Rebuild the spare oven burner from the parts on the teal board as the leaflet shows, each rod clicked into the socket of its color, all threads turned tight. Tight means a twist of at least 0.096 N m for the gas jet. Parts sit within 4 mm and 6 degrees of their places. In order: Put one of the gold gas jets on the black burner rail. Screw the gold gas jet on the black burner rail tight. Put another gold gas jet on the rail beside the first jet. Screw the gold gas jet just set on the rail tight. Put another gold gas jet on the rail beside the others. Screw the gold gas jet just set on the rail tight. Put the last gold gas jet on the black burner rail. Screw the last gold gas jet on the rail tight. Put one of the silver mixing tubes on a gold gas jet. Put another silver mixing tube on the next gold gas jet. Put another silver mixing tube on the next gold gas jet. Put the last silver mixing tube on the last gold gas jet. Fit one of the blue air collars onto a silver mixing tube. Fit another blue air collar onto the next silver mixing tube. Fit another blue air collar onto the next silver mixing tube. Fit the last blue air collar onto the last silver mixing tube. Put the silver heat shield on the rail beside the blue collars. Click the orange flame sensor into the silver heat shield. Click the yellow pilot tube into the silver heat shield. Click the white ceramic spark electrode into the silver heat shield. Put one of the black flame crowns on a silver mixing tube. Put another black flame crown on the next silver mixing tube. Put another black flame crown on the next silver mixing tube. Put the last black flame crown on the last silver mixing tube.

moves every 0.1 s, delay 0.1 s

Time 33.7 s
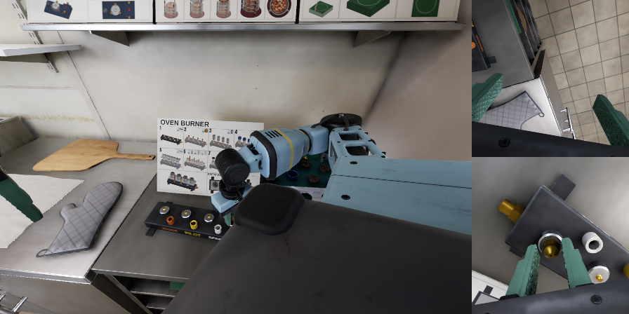C536 R500622329500600500435500424028e574558351 L423555272500600500442500418110e408505197 E445536

R500500500500447500500
R500500500500447500500
R500500500500447500500
R500500500500447500500
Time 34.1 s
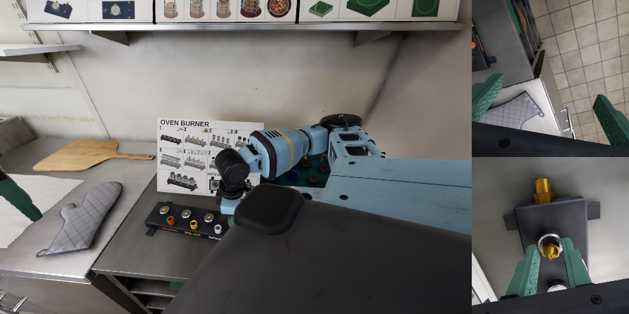C536 R500622329500600500510500400028e573558351 L423555272500600501442500418110e408505197 E445536

R500500500500447500500e501496501
R500500500500447500500
R500500501500447500500
R500501500500447500500
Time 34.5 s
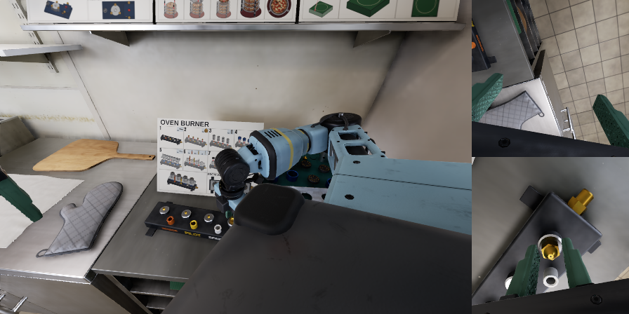C536 R500622329500600501578500438028e573557352 L423555272500600500442500418110e408505197 E445536

R500500500500447501500
R500499500499447501500
R500500500500447500500
R500500500500447500500
